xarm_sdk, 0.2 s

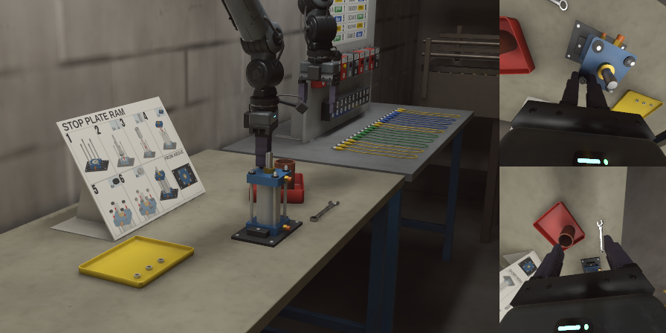R 304 -311 255, 0 0 -100, -100 0 0, 76. L 333 -32 167, 0 0 -100, -20 98 0, 19. Base. Camera -311 1336 564, 43 -86 -26, -89 -45 1
right.set_servo_cartesian([303.6, -311.1, 254.7, -179.9, 0.0, -89.8])
right.set_gripper_position(684)
left.set_servo_cartesian([332.8, -32.0, 167.2, -179.9, 0.3, -168.5])
left.set_gripper_position(172)
base.move(0.0, 0.0, 0.0)

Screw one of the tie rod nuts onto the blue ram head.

right.set_servo_cartesian([303.5, -311.2, 254.5, -179.9, 0.0, -89.8])
left.set_servo_cartesian([333.1, -32.3, 167.4, -179.9, 0.3, -168.2])
left.set_gripper_position(247)
base.move(0.0, -0.1, 0.0)
